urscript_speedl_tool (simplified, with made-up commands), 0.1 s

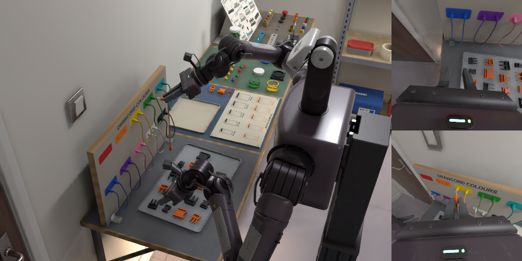R -102 902 1310, -83 54 -11, -14 0 99, 10. L -109 1126 1047, -58 78 24, 39 0 92, 29. Base. Camera 1276, 0 63 78, 100 0 0

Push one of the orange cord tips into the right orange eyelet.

right: speedl(in_tool([-0.099, -0.141, 0.009, 0.15, -0.19, -0.12]), a=5)
right: rq_move(255)
left: speedl(in_tool([-0.068, 0.196, 0.044, -0.19, 0.03, 0.23]), a=5)
left: rq_move(129)
set_base([0.000, 0.000, 0.00])
